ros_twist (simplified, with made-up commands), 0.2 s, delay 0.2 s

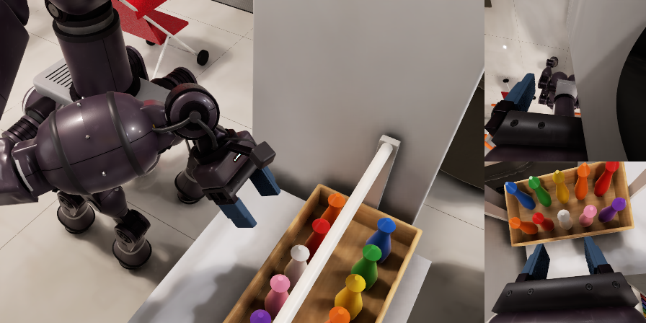R 708 -292 171, 61 0 -79, 0 -100 1, 60. L 523 86 297, 0 0 -100, 0 -100 0, 94. Camera 927 -657 731, -37 56 -74, 84 54 -1

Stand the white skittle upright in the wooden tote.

right_twist: {linear: {x: -0.024, y: 0.000, z: 0.015}, angular: {x: 0.00, y: 0.00, z: 0.00}}
right_gripper: {position: 0.094}
left_twist: {linear: {x: 0.000, y: 0.000, z: 0.000}, angular: {x: 0.00, y: 0.00, z: 0.00}}
left_gripper: {position: 0.094}
